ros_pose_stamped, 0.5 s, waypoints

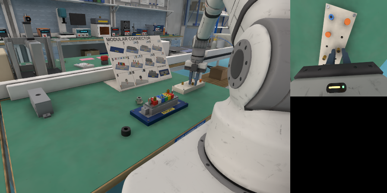R 492 -510 40, 1 0 -100, -94 -35 -1, 21. Base. Camera 26 275 346, 67 -61 -42, -66 -75 4
pose: {position: {x: 0.4920, y: -0.5102, z: 0.0401}, orientation: {x: -0.822, y: 0.570, z: -0.005, w: 0.003}}
gripper: {position: 0.0209}
base: {forward: 0.0000, left: 0.0000, turn_left: 0.000}

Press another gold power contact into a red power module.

pose: {position: {x: 0.4922, y: -0.5102, z: 0.0401}, orientation: {x: -0.822, y: 0.570, z: -0.005, w: 0.003}}
gripper: {position: 0.0000}
base: {forward: -0.0001, left: 0.0000, turn_left: 0.000}
